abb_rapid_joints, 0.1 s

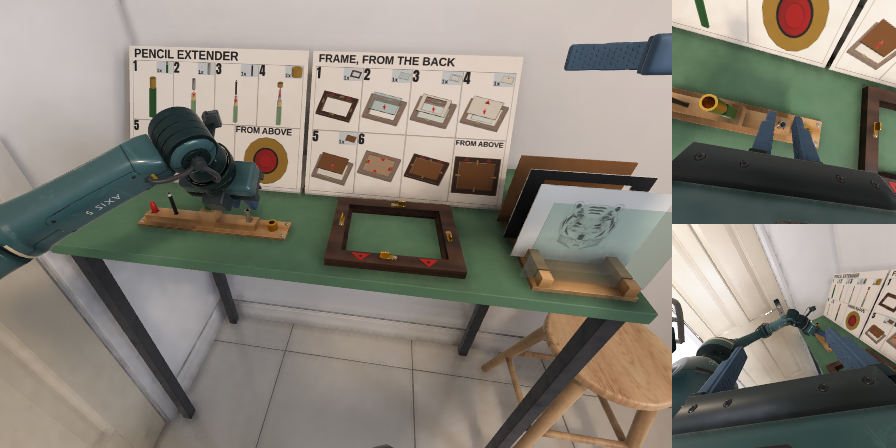R joints 53 32 4 110 -66 84 -7, 402 -157 342, 10 99 -7, 98 -11 -18, 110. L joints 66 49 -57 106 -129 84 47, 573 244 64, 59 1 -81, 0 -100 0, 23. Torso joints 247. Base. Camera 115 12 388, 78 11 -61, 14 -99 0
T_ROB_R: MoveAbsJ [52.7,31.7,3.6,110.2,-65.8,84.5,-6.7], vmax, fine, tool0;
T_ROB_R: g_MoveTo 110.0;
T_ROB_L: MoveAbsJ [66.1,48.8,-56.9,105.5,-128.9,84.0,47.5], vmax, fine, tool0;
T_ROB_L: g_MoveTo 23.5;
Set_torso [247.1];
Set_base [0.0,0.0,0.0];

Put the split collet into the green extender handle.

T_ROB_L: MoveAbsJ [64.2,49.0,-57.6,105.5,-130.7,82.0,47.9], vmax, fine, tool0;
